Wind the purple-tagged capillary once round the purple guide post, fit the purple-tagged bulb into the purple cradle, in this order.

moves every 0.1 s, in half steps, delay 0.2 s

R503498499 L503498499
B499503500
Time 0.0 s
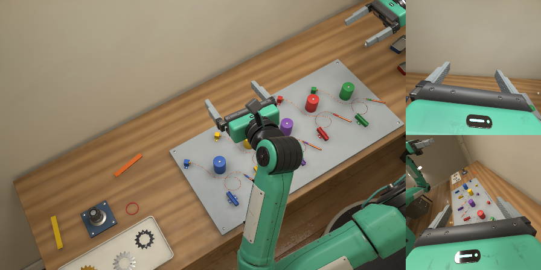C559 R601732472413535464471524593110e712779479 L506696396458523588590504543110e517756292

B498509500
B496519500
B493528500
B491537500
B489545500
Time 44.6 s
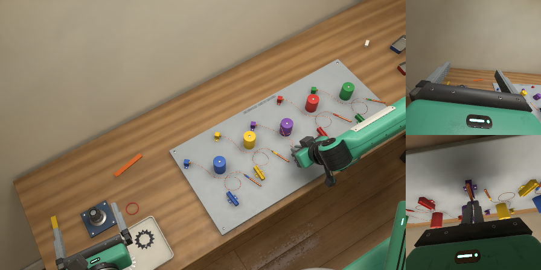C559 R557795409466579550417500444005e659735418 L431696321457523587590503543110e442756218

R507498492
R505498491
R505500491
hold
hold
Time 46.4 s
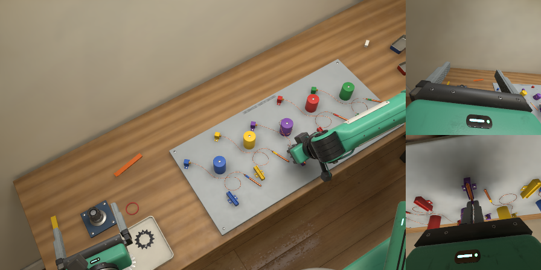C559 R555797411471585543417500444005e657734419 L431696321457523587590503543110e442756218

R503502503
R503506503
R501508503
R502506501
R503504499
R503504499
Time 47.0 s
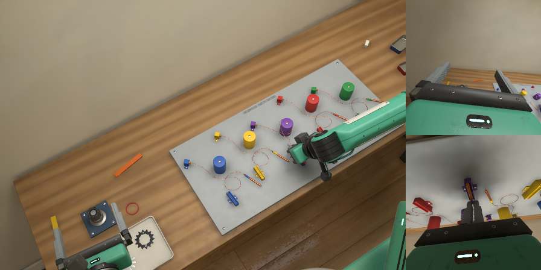C559 R555798411471585544417500444005e657735419 L431696321457523587590503543110e442756218

R503504499
R502504501
R503498499
hold
hold
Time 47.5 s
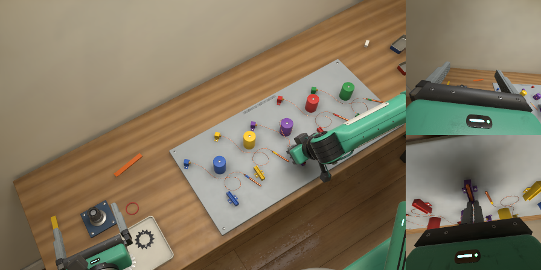C559 R555798411471585544417500444005e657735419 L431696321457523587590503543110e442756218

hold
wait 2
R502500501500500500510
R502500501500502500509
hold
R503498499499500502500
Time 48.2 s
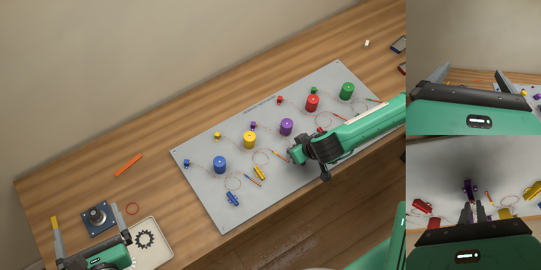C559 R555799411471585544417500445014e657735419 L431696321457523587590503543110e442756218

hold
hold
hold
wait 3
R502500501483502488500
R502502501466506476500
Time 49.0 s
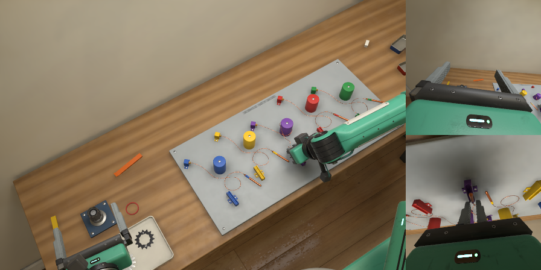C559 R555799411471585543417500445014e657735419 L431696321457523587590503543110e442756218

R501502498457506471500
R503502497456504473500
R503500497461504477500
R503500497470502482500
R503500497482500490500
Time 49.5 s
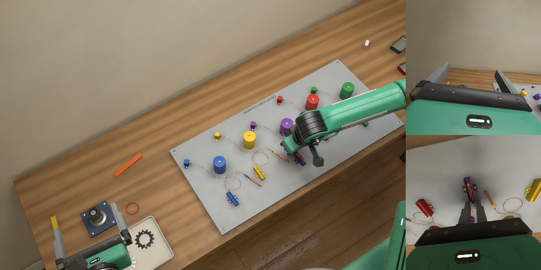C559 R555799411493599512414500448014e650732420 L431696321457523587590503543110e442756218

R503500499492500497486
hold
hold
R503498499502500501500
hold
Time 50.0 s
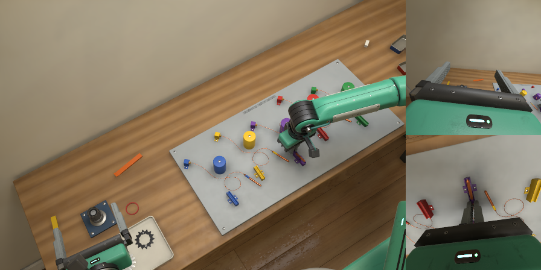C559 R555800411498600504414500449005e649732421 L431696321457523587590503543110e442756218

hold
hold
R502492501512496508500
R500484500525492515500
R503480499535492522500
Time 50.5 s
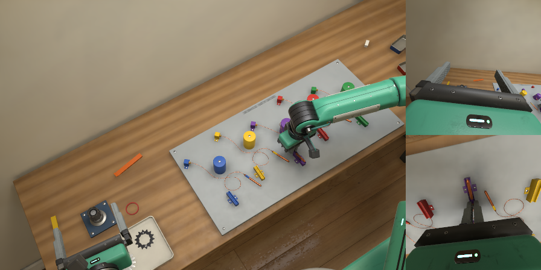C559 R555799411496600507415500448005e649732420 L430696321457523587590503543110e442756218

R504482495540492526500
R507486492539494528500
R508488488537498527500
R509490484532500523500
R511492485529500520500
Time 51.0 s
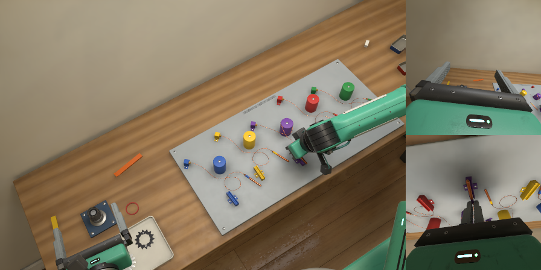C559 R556795410474588538418500443005e658733419 L431696321457523587590503543110e442756218

R508492488529500520500
R508492490531500521500
R507492492527500520500e506522496
R506492494522500516500e505516497
R506494496514500509500
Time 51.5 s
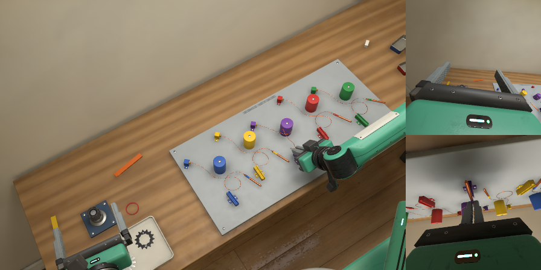C559 R557793407459569560418500443005e661738418 L431696321457523587590503543110e442756218

hold
hold
R503500499
R503500499500500500500
hold
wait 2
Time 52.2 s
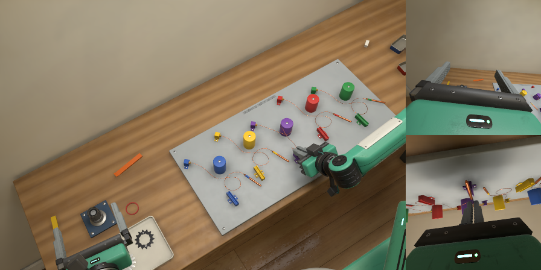C559 R558793407456563564418500443005e661740417 L431696321457523587590503543110e442756218

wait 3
R502504501486504491500
R501508504473506480500
R497510509464504475500
R491512514462502475500
R491512514465502478500
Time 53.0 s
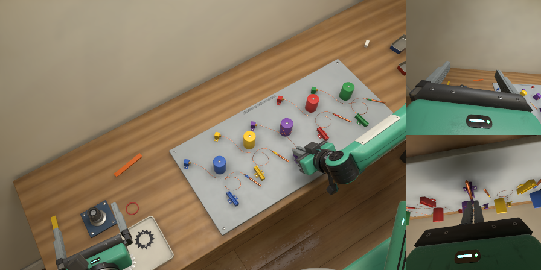C559 R558794408464574557416501445005e659736418 L431696321457523587590503543110e442756218

R494510513472500482500
R497506509482500490500
hold
R501500503498500499500
R502500501
